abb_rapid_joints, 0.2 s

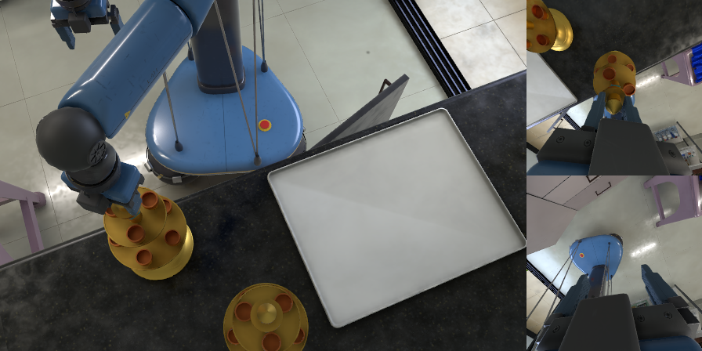R joints 2 -30 140 0 -109 -2, 240 -220 195, 0 0 -100, 0 -100 0, 94. L joints -32 62 34 0 -95 10, 639 -128 308, 0 0 -100, -37 -93 0, 33. Torso joints 835. Base. Camera 910 74 1062, -37 3 -93, 8 100 0
T_ROB_R: MoveAbsJ [1.5,-30.5,139.9,0.0,-109.4,-1.5], vmax, fine, tool0;
T_ROB_R: g_MoveTo 94.0;
T_ROB_L: MoveAbsJ [-31.6,61.7,33.5,-0.2,-95.2,9.8], vmax, fine, tool0;
T_ROB_L: g_MoveTo 32.6;
Set_torso [835.1];
Set_base [0.0,0.0,0.0];

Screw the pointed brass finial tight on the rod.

T_ROB_L: MoveAbsJ [-31.6,61.9,32.9,-0.2,-95.0,37.3], vmax, fine, tool0;
Set_base [0.0,0.1,0.0];
